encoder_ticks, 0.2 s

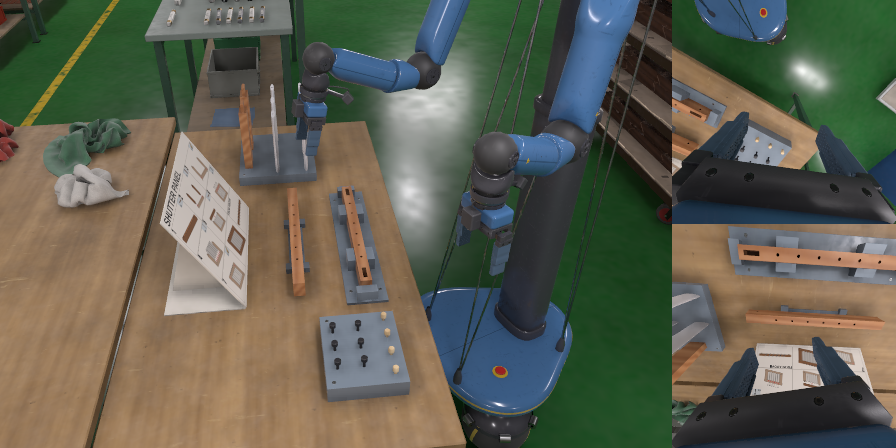R joints -1 15 99 -4 -104 8, 551 -219 260, 17 -6 -98, 13 99 -4, 76. L joints 19 6 109 0 -115 -19, 435 340 247, 0 0 -100, 0 100 0, 94. Torso joints 845. Base. Camera 1090 1025 982, -36 -73 -59, -89 46 -2
2031,2215,3172,2003,866,2136,76,2269,2111,3289,2048,744,1828,94,845,0,0,2048

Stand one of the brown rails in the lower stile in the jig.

2090,2207,3189,2002,883,2095,76,2268,2111,3289,2048,744,1828,94,845,0,0,2048
